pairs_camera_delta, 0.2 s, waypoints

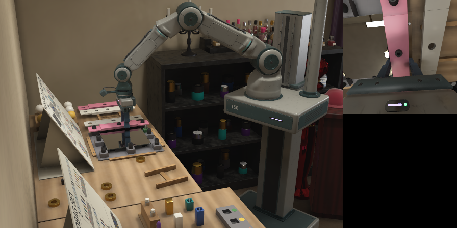R -198 38 1849, 0 93 37, -32 -35 88, 49. Base. Camera 760, 0 -93 -37

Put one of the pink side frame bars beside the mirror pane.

position x=+0 y=+6 z=+2 rotation rx=+0.0 ry=+0.0 rz=+0.1 grip=-10 | base forward=+0 left=+0 turn_left=+0.0
